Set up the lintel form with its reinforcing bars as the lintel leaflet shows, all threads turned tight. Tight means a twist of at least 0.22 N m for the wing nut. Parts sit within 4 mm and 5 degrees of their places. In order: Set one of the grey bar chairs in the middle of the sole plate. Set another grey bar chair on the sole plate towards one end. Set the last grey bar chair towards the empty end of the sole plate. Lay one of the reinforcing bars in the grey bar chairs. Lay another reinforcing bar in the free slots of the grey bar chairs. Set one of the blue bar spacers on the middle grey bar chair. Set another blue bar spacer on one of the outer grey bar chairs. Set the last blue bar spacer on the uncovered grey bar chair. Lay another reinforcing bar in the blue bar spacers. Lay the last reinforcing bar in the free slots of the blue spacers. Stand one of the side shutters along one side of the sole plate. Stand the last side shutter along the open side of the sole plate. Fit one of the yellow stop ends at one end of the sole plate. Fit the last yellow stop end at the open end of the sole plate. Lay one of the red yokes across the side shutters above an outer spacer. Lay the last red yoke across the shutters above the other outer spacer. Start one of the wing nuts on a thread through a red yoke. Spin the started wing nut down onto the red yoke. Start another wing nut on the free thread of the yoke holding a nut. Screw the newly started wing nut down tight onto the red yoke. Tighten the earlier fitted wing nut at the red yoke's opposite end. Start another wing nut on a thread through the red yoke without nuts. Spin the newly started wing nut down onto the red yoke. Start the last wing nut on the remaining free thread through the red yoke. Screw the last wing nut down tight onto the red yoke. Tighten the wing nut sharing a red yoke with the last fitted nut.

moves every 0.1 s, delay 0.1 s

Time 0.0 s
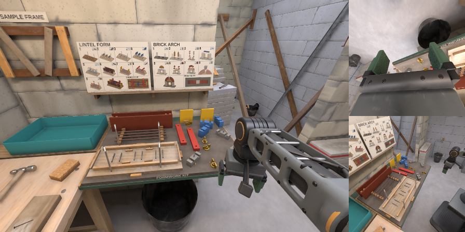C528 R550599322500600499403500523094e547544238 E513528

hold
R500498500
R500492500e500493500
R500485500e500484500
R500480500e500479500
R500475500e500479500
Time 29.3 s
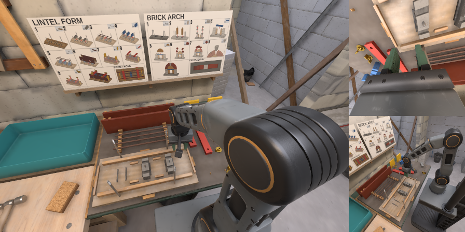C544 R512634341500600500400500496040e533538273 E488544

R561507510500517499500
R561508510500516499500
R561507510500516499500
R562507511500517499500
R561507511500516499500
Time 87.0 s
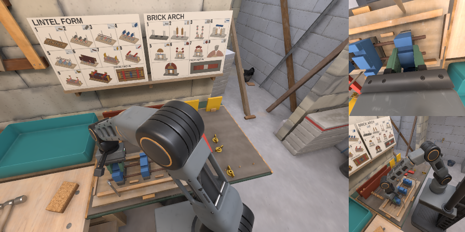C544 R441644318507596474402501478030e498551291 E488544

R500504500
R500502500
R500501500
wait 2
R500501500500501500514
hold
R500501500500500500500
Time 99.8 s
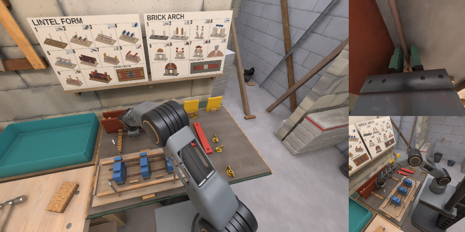C544 R445662382493594533520534408021e494567313 E488544

hold
hold
R500500500
hold
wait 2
R500491500
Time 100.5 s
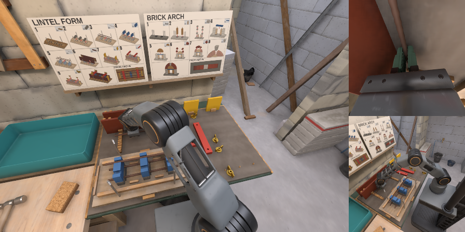C544 R445661382494594533520534408009e493567313 E488544

R500480499
R501465497
R501453494
R502448488498499499500
R504448480497499499500
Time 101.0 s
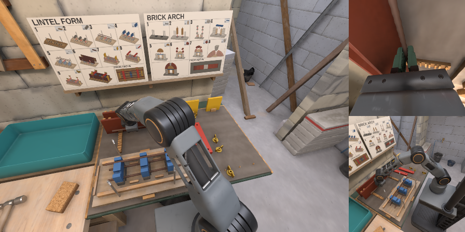C544 R445645380493594533519534408009e499558306 E488544

R506453471496500499500
R508459462494500498500
R509468454493500498500
R511476447492500498500
R513484442491500497500
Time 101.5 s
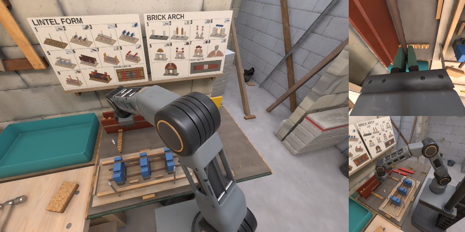C544 R448624364495597525520525405009e507548294 E488544

R513492441490499497500
R512499441490499498500
R512504442491500498500
R512513447491500497500
R511523454492500497500
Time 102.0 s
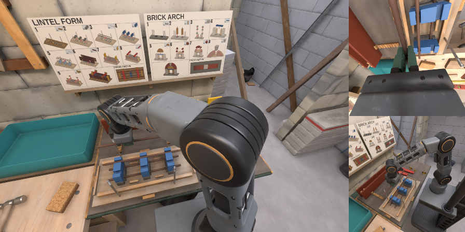C544 R455620332498600509521509403009e518540279 E488544

R507530468495500498500
R504531481497500499500
R502526491
R501517497499500500500
R501508499
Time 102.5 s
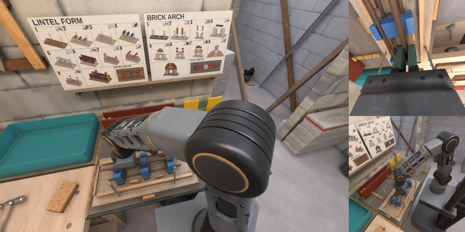C544 R458635317501600500521500402009e518540277 E488544

hold
hold
hold
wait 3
R501504501
R502509501500499499500
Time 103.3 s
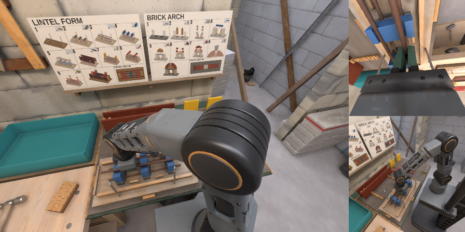C544 R458637317500600500521500402009e517540278 E488544

R502511501
R501509500
R500508500
R500508500
R500505500
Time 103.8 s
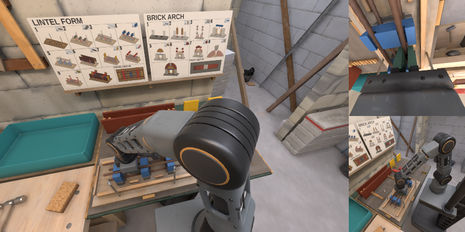C544 R459643317501600500522500402009e514541280 E488544

hold
hold
R500502500500500500512
hold
hold
hold
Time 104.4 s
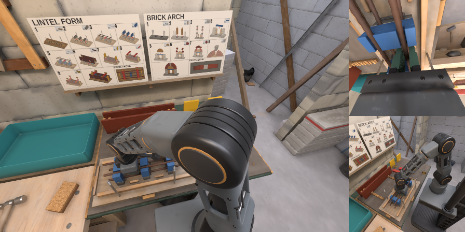C544 R459643317501600500522500402019e514541280 E488544

hold
hold
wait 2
R500489501
R500480505
R499479519
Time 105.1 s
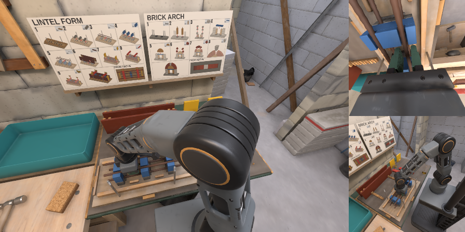C544 R459640317501600500522500402021e515541279 E488544

R497484535500500500521
R495490551
R495493560
R495495563
R495496563
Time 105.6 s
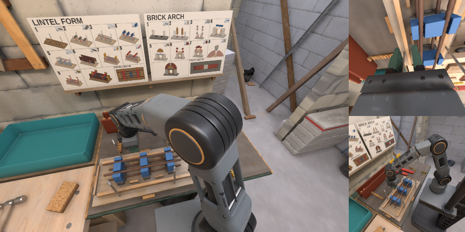C544 R457633342501600499522499402029e511544288 E488544

R495496563501500500500
R495496564
R494496564
R494496563501501500500
R495498556
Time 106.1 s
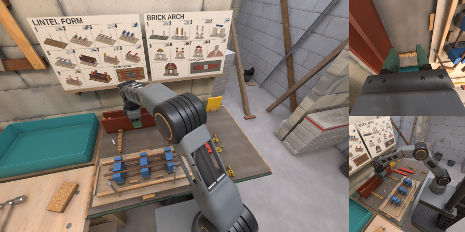C544 R454631380501600500521499402042e501561312 E488544

R496500546
R497505531
R498508517
R499506507
R500502502
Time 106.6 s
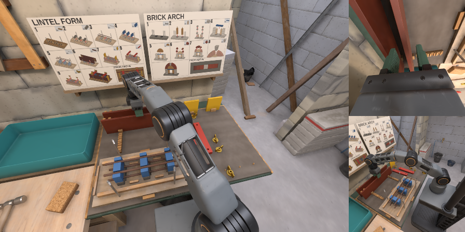C544 R453633394501600500521500402042e497575323 E488544

hold
hold
hold
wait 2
R500510500
R500520500500500501500
